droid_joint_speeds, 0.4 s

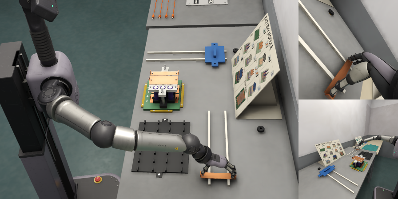R joints 98 52 58 61 -84 -34 18, 643 -373 30, 2 -1 -100, 99 -11 2, 81, tips 15 -16 101, 17 88 104, 3 97 105, -11 89 102. Torso joints 759. Base. Camera 436 -1301 1263, -1 74 -67, 99 -7 -9

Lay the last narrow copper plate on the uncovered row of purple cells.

[0.42, 0.12, -0.16, 0.75, -0.60, -0.24, 0.83, 0.00, 0.000, 0.000, 0.000, 0.000, 0.000, 0.000, 0.000, 0.000, 0.000, 0.000, 0.000, 0.000, -0.001, 0.000, 0.000, 0.000]
